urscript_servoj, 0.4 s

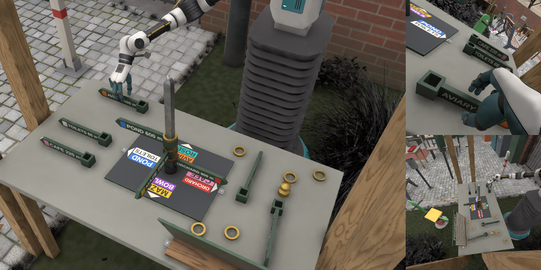R joints 12 50 64 80 -43 -30, 470 -564 34, 16 17 -97, 99 -3 16, 42, tips 15 19 124, 24 75 126, 6 76 125, -10 40 66, -21 39 59. Torso joints 344. Base. Camera 1508 256 1187, -63 -27 -73, -43 90 4
servoj([0.2029, 0.8678, 1.1140, 1.4012, -0.7573, -0.5317])
rq_move(145)
set_thumb([0.015, 0.019, 0.124])
set_index([0.024, 0.075, 0.126])
set_middle([0.006, 0.076, 0.125])
set_ring([-0.010, 0.040, 0.066])
set_little([-0.021, 0.039, 0.059])
set_torso([0.344])
set_base([0.000, 0.000, 0.0000])

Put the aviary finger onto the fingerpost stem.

servoj([0.2198, 0.8498, 1.0860, 1.3951, -0.7566, -0.5562])
rq_move(175)
set_thumb([0.015, 0.023, 0.124])
set_index([0.024, 0.070, 0.125])
set_middle([0.006, 0.073, 0.125])
set_base([0.000, 0.000, -0.0001])
